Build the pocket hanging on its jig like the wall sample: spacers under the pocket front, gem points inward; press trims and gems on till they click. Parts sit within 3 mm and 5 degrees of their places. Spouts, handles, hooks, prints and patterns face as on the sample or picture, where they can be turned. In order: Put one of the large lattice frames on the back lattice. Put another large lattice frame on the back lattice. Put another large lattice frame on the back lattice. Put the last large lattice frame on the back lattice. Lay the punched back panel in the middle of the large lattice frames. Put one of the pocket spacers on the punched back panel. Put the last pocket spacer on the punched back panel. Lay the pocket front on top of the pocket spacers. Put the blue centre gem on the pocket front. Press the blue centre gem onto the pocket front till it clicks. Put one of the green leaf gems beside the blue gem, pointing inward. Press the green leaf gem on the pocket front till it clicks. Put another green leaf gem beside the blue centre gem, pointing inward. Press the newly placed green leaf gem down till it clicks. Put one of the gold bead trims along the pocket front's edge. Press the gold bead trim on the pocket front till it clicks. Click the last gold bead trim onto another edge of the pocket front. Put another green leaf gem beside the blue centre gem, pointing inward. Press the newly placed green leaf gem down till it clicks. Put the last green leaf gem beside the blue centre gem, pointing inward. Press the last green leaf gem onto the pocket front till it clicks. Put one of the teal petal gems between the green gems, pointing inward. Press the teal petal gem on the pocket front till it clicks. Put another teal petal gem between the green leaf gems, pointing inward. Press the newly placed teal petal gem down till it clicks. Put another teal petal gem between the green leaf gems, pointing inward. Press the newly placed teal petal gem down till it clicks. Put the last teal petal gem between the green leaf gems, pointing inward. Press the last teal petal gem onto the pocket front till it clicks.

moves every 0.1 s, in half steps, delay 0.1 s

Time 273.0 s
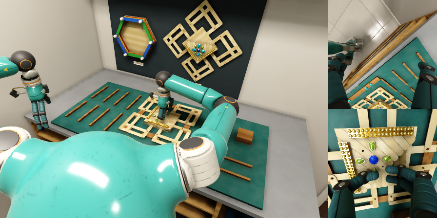C537 R506666452506599512541487590012t500485629i512514630m488514631e563613400 L382631410500600500468500595126t500588638i512414639m488413639e333576354

R500516500
R501520502
R501524502t500499503
R504526503t500498504
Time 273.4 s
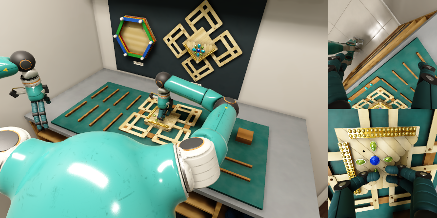C537 R506667451506599512541487590010t500486627i512514630m488514631e563614400 L382631410500600500468500595126t500588638i512414639m488413639e333576354

R504530503t500497506
R504532505t500496507
R504536505t500495508
R503502505t500494509
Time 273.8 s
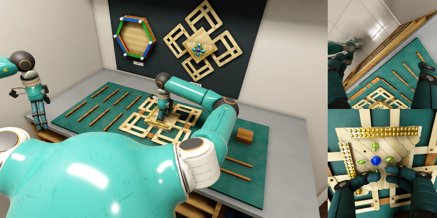C537 R506668451505599512541487590008t500488624i512514630m488514631e563614400 L382631409500600500468500595126t500588638i512414639m488413639e333576354

Rt500493510
Rt500492509
hold
Rt500494507
